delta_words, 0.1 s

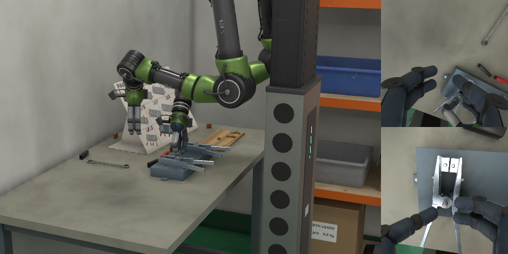R -43 677 1983, -3 99 -11, 24 11 96, 20, tips 0 -17 129, 12 21 131, -12 19 131. L -181 561 1916, 0 100 0, 0 0 100, 22, tips 0 21 146, 12 -19 147, -12 -19 146. Base. Camera 1549, 0 28 96, 100 0 0

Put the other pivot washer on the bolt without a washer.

R right 18 up 17 away 30 tipaway 2 ccw 14 tipleft 2 close 3t500500500i500495500m500498500 L right 0 tipaway 0t500500500i500500499m500499500 B500500500
